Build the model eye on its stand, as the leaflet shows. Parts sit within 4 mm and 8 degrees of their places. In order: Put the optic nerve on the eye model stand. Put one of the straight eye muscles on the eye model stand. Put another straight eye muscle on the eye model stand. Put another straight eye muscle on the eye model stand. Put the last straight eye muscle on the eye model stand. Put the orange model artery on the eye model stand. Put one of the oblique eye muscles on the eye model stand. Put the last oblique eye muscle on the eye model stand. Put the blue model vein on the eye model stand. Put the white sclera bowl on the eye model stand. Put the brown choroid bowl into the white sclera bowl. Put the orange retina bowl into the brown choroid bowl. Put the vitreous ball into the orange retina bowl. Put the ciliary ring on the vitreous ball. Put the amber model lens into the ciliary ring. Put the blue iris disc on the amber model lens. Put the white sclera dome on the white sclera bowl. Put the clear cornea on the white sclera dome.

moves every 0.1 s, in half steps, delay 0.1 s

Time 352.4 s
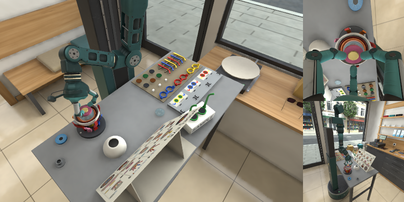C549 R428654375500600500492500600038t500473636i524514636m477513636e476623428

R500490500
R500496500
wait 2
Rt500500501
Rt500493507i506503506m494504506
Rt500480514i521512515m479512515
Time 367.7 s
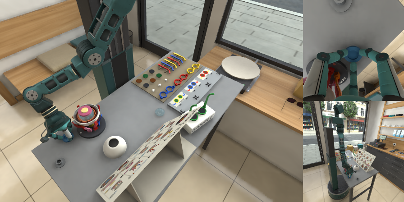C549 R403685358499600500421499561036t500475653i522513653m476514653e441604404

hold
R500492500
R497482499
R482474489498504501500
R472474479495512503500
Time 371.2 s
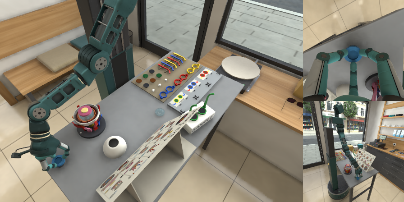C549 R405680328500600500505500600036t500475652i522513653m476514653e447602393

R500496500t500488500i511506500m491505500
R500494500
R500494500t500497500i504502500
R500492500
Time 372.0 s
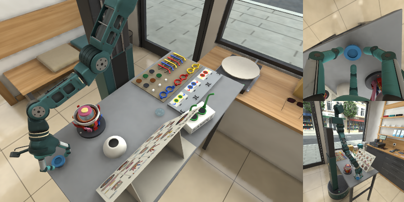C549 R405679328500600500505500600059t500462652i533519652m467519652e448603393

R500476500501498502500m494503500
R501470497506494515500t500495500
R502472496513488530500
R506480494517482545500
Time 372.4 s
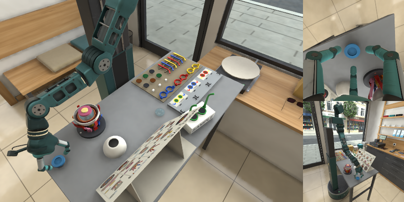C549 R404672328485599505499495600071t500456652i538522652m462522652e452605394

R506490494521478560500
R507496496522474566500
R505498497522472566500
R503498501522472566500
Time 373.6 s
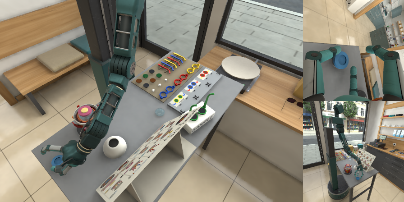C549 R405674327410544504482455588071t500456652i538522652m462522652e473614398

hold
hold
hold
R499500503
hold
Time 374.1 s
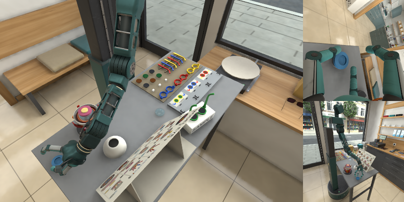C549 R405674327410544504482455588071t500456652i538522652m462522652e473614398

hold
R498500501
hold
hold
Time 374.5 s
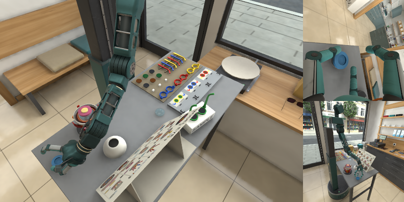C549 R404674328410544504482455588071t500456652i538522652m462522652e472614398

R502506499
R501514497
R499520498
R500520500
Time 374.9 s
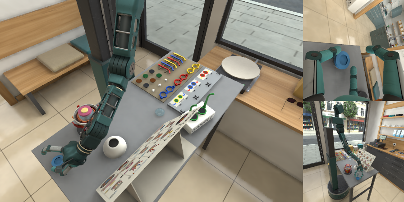C549 R404677328410544504482455588071t500456652i538522652m462522652e472613396

R500516500
R500514500
R500510500
R500506500
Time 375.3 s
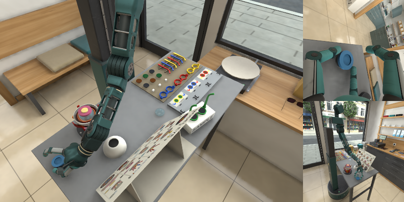C549 R404680328410544504482455588071t500456652i538522652m462522652e471611394

hold
hold
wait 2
Rt500503502i498499501m502499501
Rt500504501
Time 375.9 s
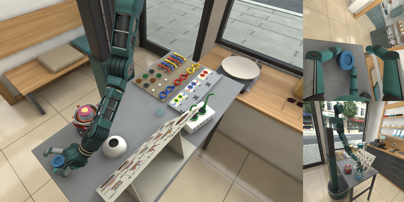C549 R404680328410544504482455588071t500457653i538522652m462522652e471611393

Rt500504501i498499501m506497499
Rt500505501i498499501m506497499
Rt500505501i498499501m506497499
Rt500506500i498499501m506497498
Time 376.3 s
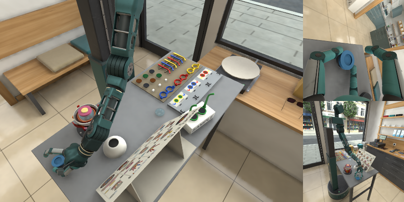C549 R404680328410544504482455588060t500463655i535520654m467519652e471611393

Rt500506500i498499501m506497499
Rt500506500i498499501
Ri498499501
Ri498499501
Ri498499501m506496498
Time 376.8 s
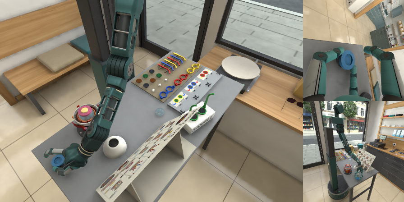C549 R404680328410544504482455588058t500464655i533519655m467519652e471611393

Ri498499501
hold
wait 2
R502500499
hold
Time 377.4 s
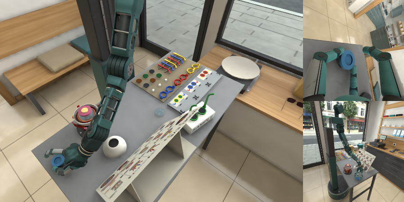C549 R404680328410544504482455588057t500464655i531518656m467519652e471611393

hold
hold
R500488500
R501474502
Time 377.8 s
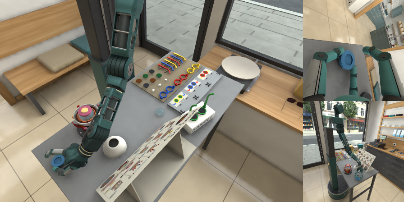C549 R405679327410544504482455588057t500464655i531518656m467519652e471612394

R509466511495500496500
R522464522490500492500
R544466539482502481500
R562470552471506470500
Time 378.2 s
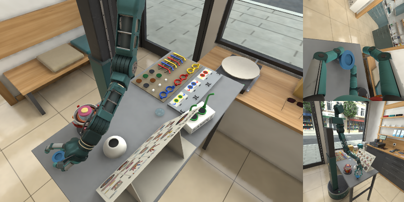C549 R412672333416554500479467592057t500464655i531518656m467519652e476618407

R573472554459516461500
R574470556450522455500
R568464557440520456500
R561454557434518462500
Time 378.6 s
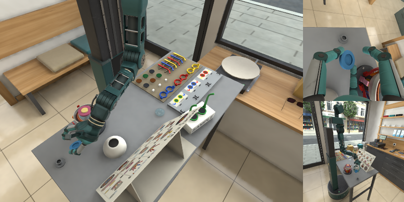C549 R427665345435575484487510599057t500464655i531518656m467519652e484623431

R562446554436520458500
R566442554445522449500
R564446553459524438500
R558454556474526432500
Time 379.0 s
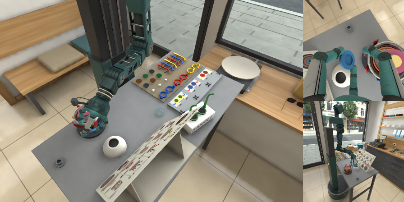C549 R441655355459584464510543590057t500464655i531518656m467519652e492622451

R549462569485528427500
R547472584494526427500
R556492592496522433500
R567516591495518443500
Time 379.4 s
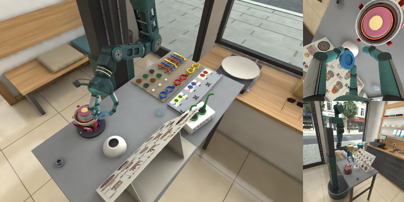C549 R453650372499592461547534581057t500464655i531518656m467519652e504618457

R566556573493516460500
R555590551495514475500
R538604533501510486500
R521598520505506493500
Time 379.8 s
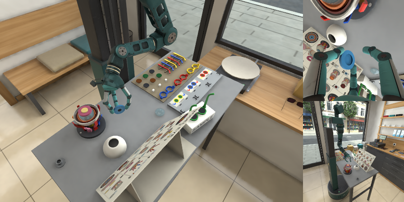C549 R466666384515589457562525575057t500464655i531518656m467519652e520612461

R510582513504502495500
R504560507503500498500
R500532504
hold
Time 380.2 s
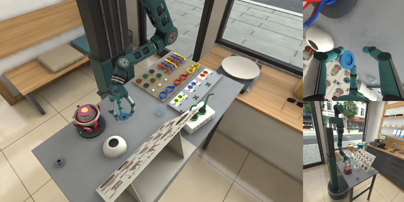C549 R467679386517590459563522575057t500464655i531518656m467519652e519612460

hold
R500500500
hold
R500502500
R500506500
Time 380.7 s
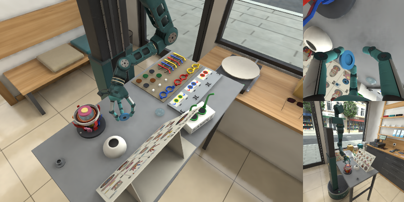C549 R467679386517590460563522575057t500464655i531518656m467519652e519612460

R500512500
R500516500
R500516500
R500514500
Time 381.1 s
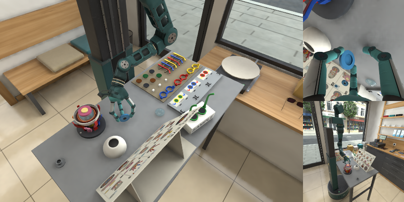C549 R467682386517590460563522575055t500464655i529517656m467519652e519613460

R500512500i500500501
R501512497i502501502
Rt500504499i505503502m505497498
Rt500503500i508505503m504497499
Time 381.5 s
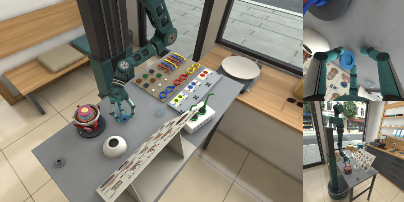C549 R467683387516590460563522575051t500464655i524514654m467519652e518613460

Ri510506503m504497499
Rm503497500
Ri501500499
hold
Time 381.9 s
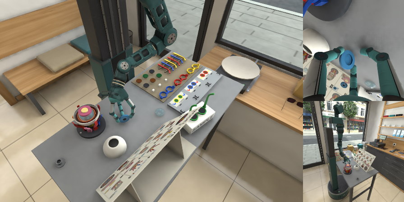C549 R467683387516590460563522575052t500464656i525514655m467519652e518613460

hold
hold
Rt500502500i503502501
hold
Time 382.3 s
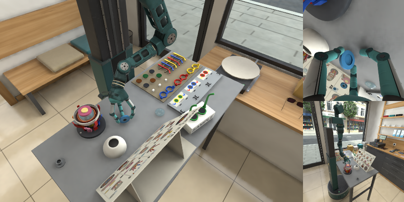C549 R467684386516590460563522575051t500464656i523513653m467519652e518613460

hold
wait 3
Rt500494500i501500500m495503501
Rm494503501
Ri502501500m494503501
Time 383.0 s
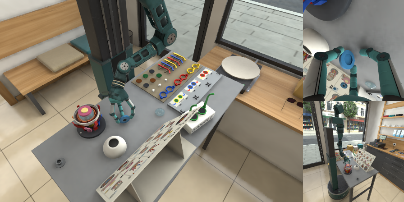C549 R467684386516590460563522575054t500460656i523513652m465520653e518613460

Rt500494500m496502500
Rt500494499i503502500m497502499
Rt500494499i503502501
Rt500494499
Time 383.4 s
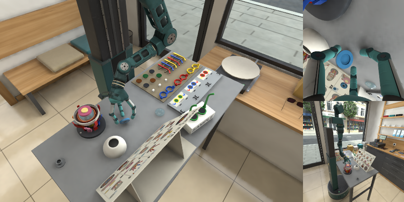C549 R467684386517590460563522575065t500452655i524514652m460523653e518613460

Rt500493500i502501502
Rt500493499i501501501
Ri501500501
hold
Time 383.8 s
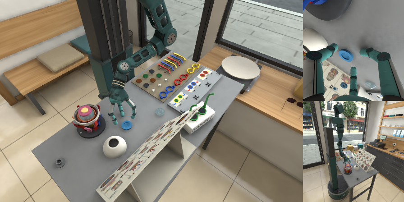C549 R467684386517590460563522575070t500444655i523513652m459524652e518613460

hold
R499494503
R499486505i502501501
R496478509t500502500
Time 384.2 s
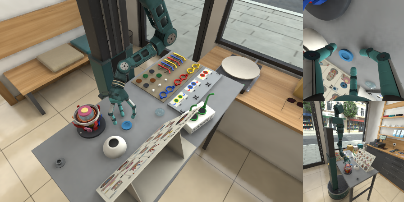C549 R467683387517590460563522575071t500444654i524514653m459524652e519613459

R495472512t500505499i500500499m499500500
R494468513i499500499
R493466516t500504499
R495470515t500504499
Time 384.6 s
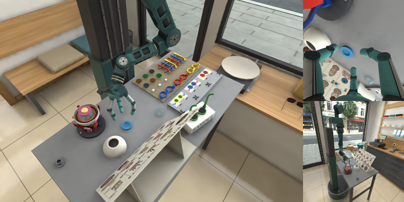C549 R466676390517590460563522575068t500448653i524514652m459524652e525611454

R496478509
R498488504
hold
hold
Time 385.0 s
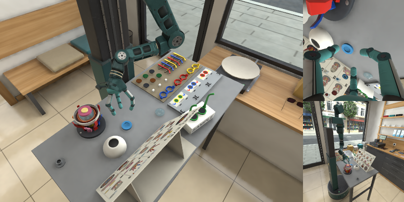C549 R465673391517590460563522575066t500451653i524514652m459524652e527611451

hold
R500500500i518511500m499501500
Rt500494500i521512501m494503500
Rt500489500i523513500m489506500
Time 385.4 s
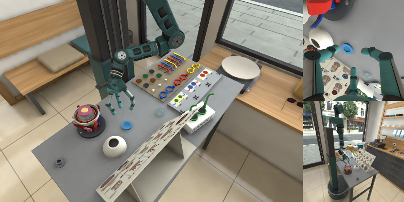C549 R465673391517590460563522575083t500448653i540523653m456526653e527611451

Rt500484500i520512500m486508500
Rt500485500i519511500m485509500
Rt500484500i517510500m485509500
Rt500485500i515509499m484509499
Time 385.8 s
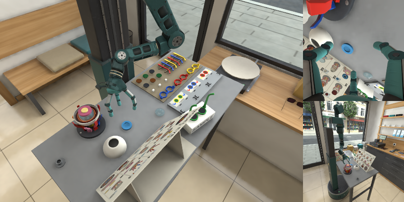C549 R465673391517590460563522575129t500427653i563536653m437537653e527611451

Rt500486500i512507499m491505500
Rt500492500m493504500
Rt500496500
Rt500498500m498501500
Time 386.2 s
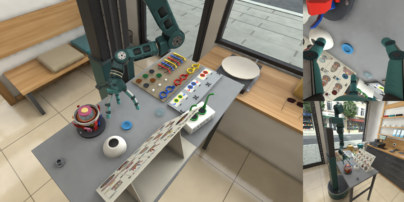C549 R465673391517590460563522575148t500416653i573542652m427542653e527611451

hold
R502498496499494505500t500510500i495497500m505497500
R510498489496482514500t500513500i490494500m510494500
R522496482494468525500i490494500m510494500
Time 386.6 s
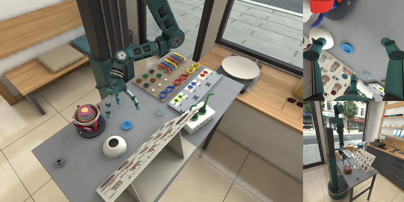C549 R466673390515590459557526578137t500424653i567539653m433539653e526611453

R529494478490456534500t500507499i490494499m509495499
R532492475487448542500t500505500i490494500m509495500
R533490474485446546500t500505500i490494500m509495500
R533486474483446547500t500506500i489494500m510494500
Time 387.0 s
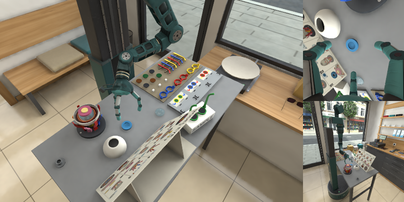C549 R472671385504589455516544589113t500432653i554531652m445532653e524608463

R533482474482446548500t500507500i490494500m510494500
R534478475481446551500t500508500i490494500m510494500
R534474475481446551500t500508500i489494500m510494500
R534472475480446549500t500508500i490494500m510494500
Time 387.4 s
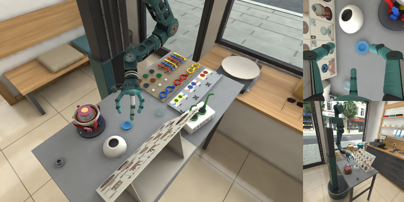C549 R480665379491580441457551575084t500443653i540523652m458524653e518607473

R534470475477446548500t500509500i495497500m510494500
R539468475476446546500t500509500i496498500m505497500
R539466472476446546500t500511500i496498500m504498500
R539464472473446546500i499500500m501499500
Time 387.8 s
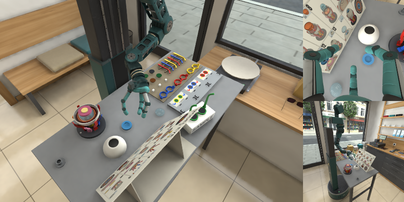C549 R487659374492567427421541546068t500454653i535520653m465520653e512607477

R540464474473448546500t500503499i494497499m507496499
R541466476473448546500t500502500i499499500m501499500
R541464476471448545500t500502500i499499500m502499500
R541466476471448545500t500506499i495497499m504498499
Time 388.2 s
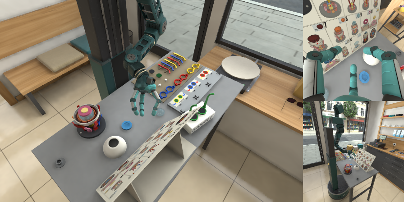C549 R498650367505547412401510500060t500459653i532519652m468518653e506610477

R541466476469448546500t500501500i501500500m499501500
R541468479468450544500t500502500
R541470483468450544500
R539472487468450544500t500501500m498501500
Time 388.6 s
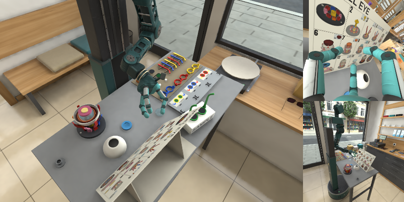C549 R506643363523532408408478469059t500462652i533519652m468519652e499614472

R538474489467450542500
R540478493464450542500
R539480496464450542500
R535482500468452540500
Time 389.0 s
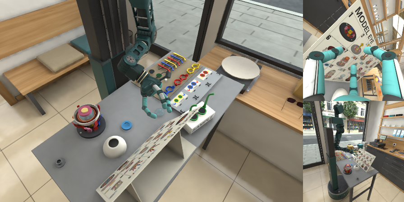C549 R516637362552519417441437449060t500462652i533519652m467519652e494617466

R530486503469458534500
R526490505475464529500
R520494507481472523500
R512496505487482514500
